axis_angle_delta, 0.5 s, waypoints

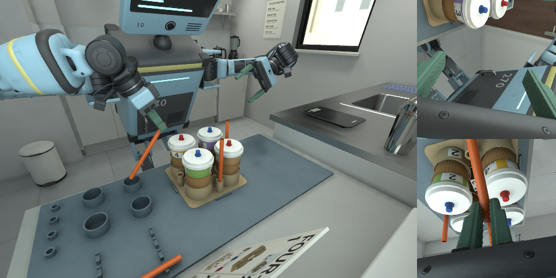R 414 -152 227, 4 45 -89, -100 5 -1, 10. L 381 206 276, -16 -83 -54, -23 -50 84, 97. Base. Camera 883 -322 446, -71 51 -48, 58 82 1

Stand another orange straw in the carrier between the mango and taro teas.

right position: -9.1 8.5 5.3; rotation: 1.00 -0.05 0.01 26.1; gripper: 0.0
left position: 0.0 0.0 0.0; gripper: 9.7
base: 0.0 0.0 0.0
